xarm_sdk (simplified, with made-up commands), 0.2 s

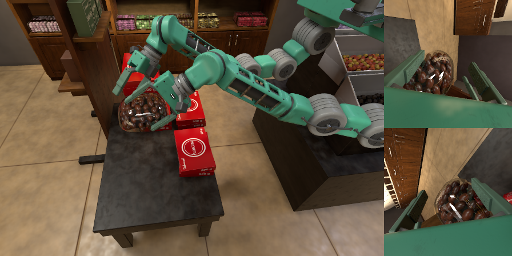R 765 -282 479, 69 16 -70, -57 -48 -67, 104. L 750 -142 499, 82 -17 -55, 45 -42 79, 104. Base. Camera 824 328 940, -31 -60 -74, -90 43 3
right.set_servo_cartesian([764.8, -282.2, 479.4, -136.4, -13.9, -62.5])
right.set_gripper_position(850)
left.set_servo_cartesian([750.3, -142.4, 498.7, 124.8, -15.5, 67.9])
left.set_gripper_position(850)
base.move(0.0, 0.0, 0.0)

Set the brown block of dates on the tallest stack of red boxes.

right.set_servo_cartesian([766.4, -268.5, 486.1, -134.1, -10.5, -62.7])
left.set_servo_cartesian([747.3, -160.7, 501.2, 122.8, -11.4, 67.2])
base.move(-1.6, -6.0, -0.4)
